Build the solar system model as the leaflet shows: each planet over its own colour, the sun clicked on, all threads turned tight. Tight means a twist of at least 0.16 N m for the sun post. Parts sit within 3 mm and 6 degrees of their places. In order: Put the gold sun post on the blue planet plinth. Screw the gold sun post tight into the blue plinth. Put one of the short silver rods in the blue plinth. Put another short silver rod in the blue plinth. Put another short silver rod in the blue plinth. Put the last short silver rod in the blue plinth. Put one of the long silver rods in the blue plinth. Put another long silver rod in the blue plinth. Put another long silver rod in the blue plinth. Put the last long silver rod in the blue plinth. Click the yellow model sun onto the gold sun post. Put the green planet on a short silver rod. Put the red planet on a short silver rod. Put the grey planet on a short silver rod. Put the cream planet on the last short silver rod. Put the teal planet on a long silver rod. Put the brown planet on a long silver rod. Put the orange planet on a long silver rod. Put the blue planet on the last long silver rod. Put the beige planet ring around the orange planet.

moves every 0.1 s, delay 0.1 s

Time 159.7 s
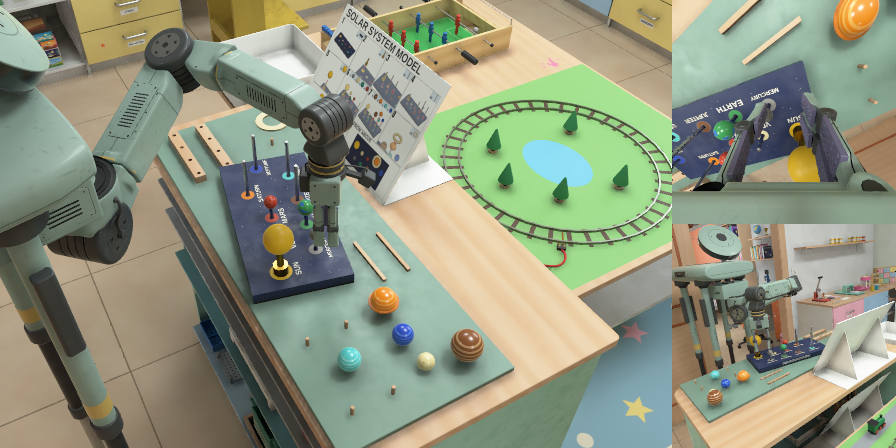C544 R493726477500600500493500400043e421670535

R535508452
R534507454
R535507454
R535507454
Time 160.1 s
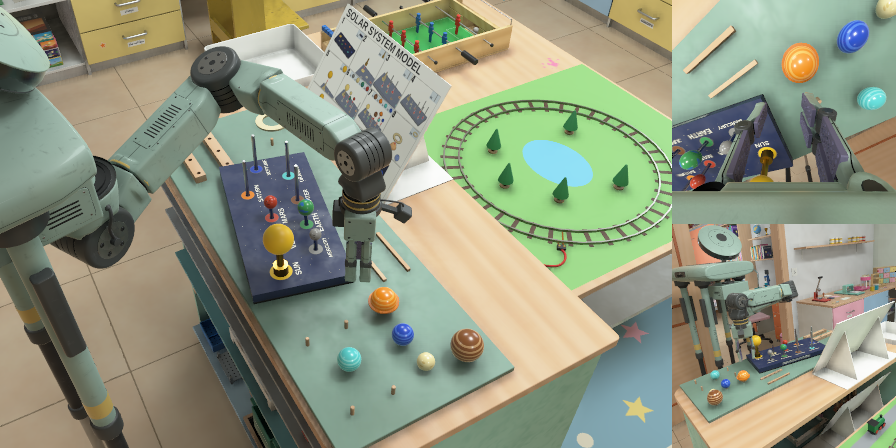C544 R509729455499600500493500400043e448673520

R535507453
R535507452
R535508453
R534510455
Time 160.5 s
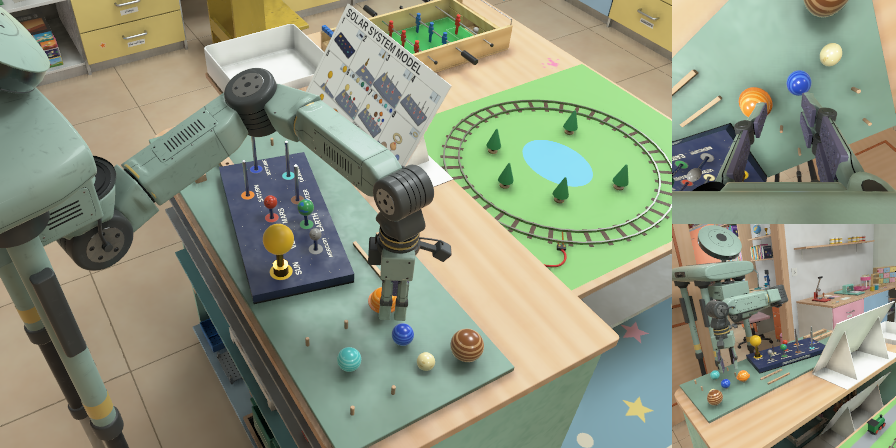C544 R524732435499600500493500400043e464675502

R531513459
R523517470499500498500
R515520482
R507514493
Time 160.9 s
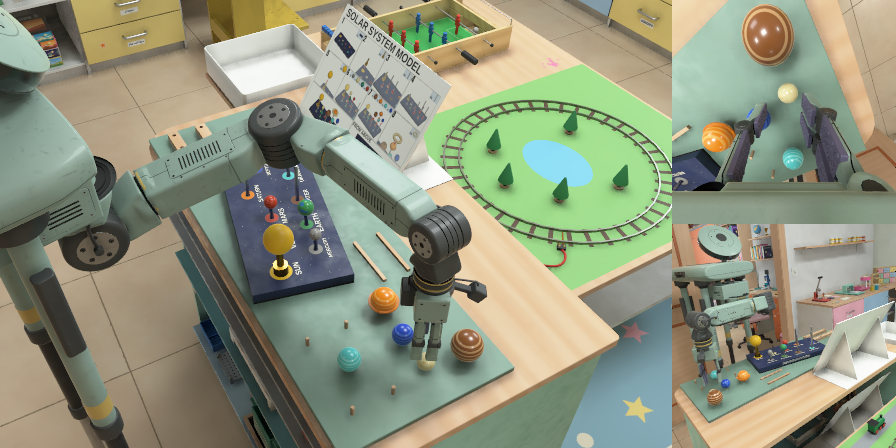C544 R534739422500600500493500400043e473680488

hold
hold
hold
hold
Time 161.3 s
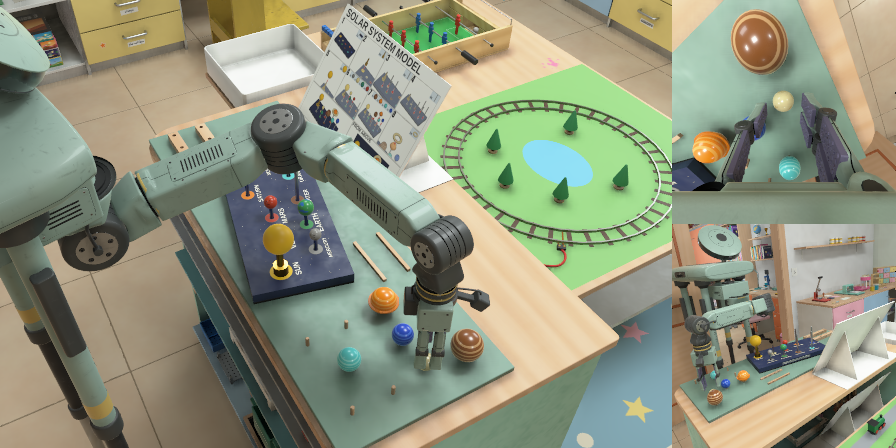C544 R534740421500600500493500400043e473681488

hold
R500508501
R500517501
R500523501
R500521501
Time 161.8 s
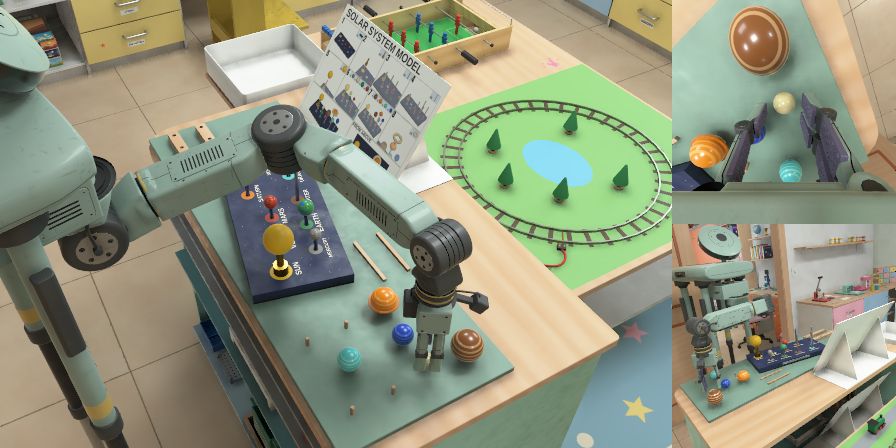C544 R534745421501600499493500400043e473683489

R500513501
hold
hold
R500499499500500500460
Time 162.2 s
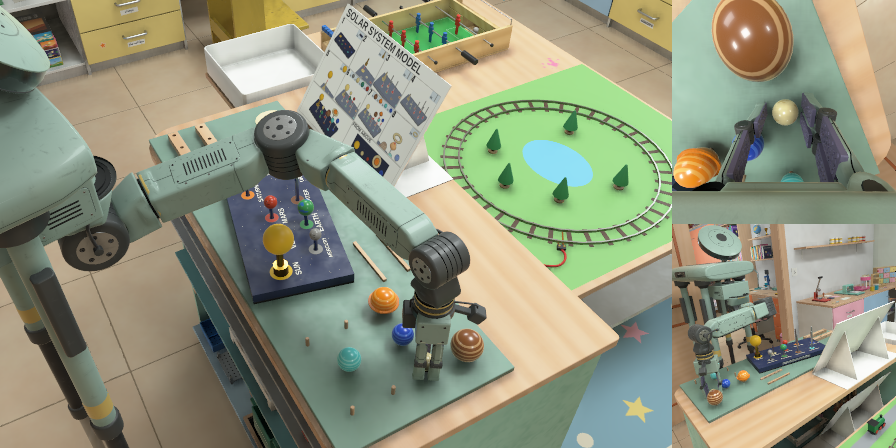C544 R534749422501600500493500400043e474685489

R500500499500500500460
R500500500500500500460
R500500500500500500461
hold
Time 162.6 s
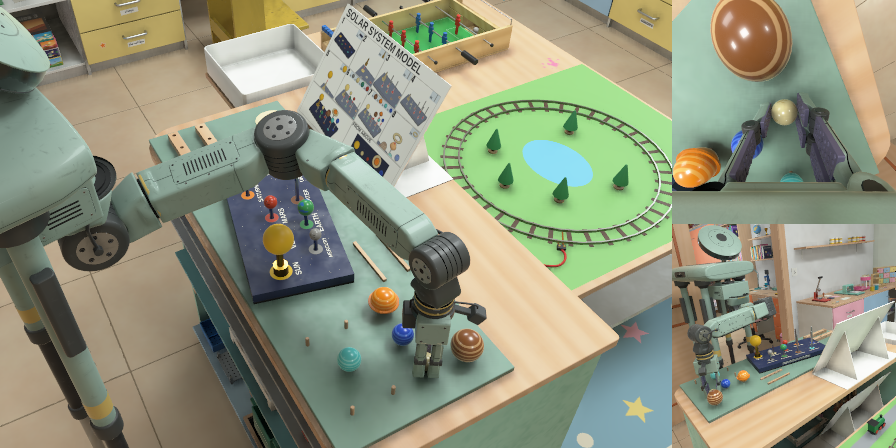C544 R534749422501600500493500400030e474685489

R500500500
hold
hold
hold
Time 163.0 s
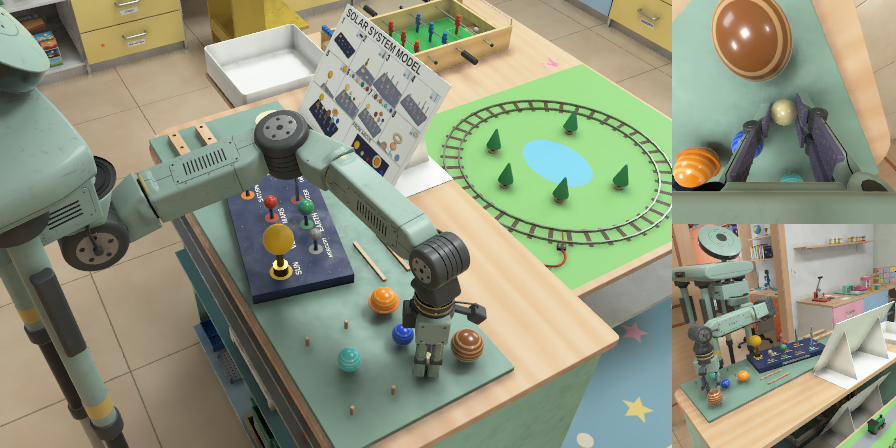C544 R534749422501600500493500400029e474685489

hold
R500487500
R499474501
R496462504
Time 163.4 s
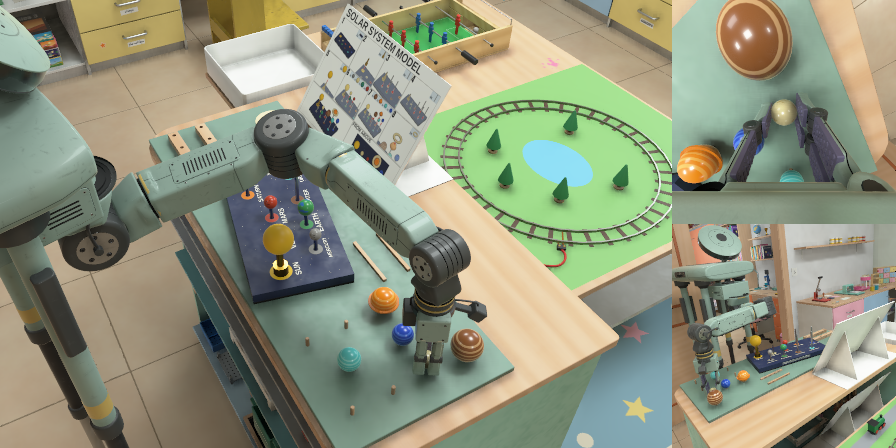C544 R534746422501600499493500400029e474684489

R491461510
R481465520
R471473530
R466479537
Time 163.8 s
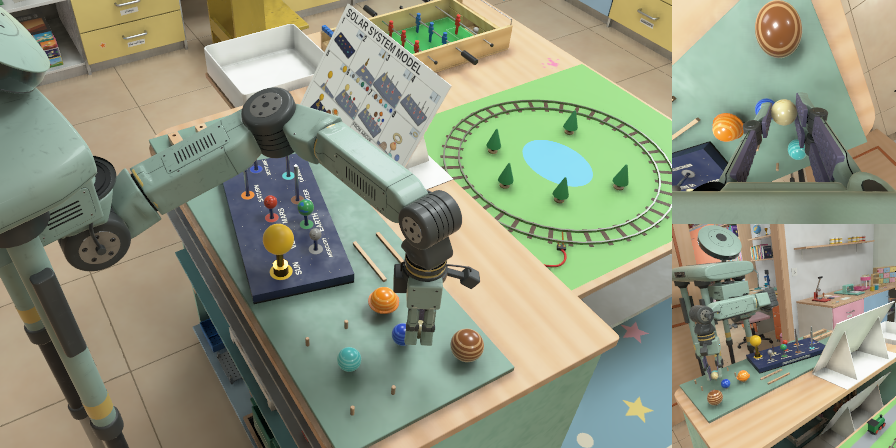C544 R527730429501600500493500400029e467674498

R464483539e470491541
R463486539e469494539
R462486540
R462485541
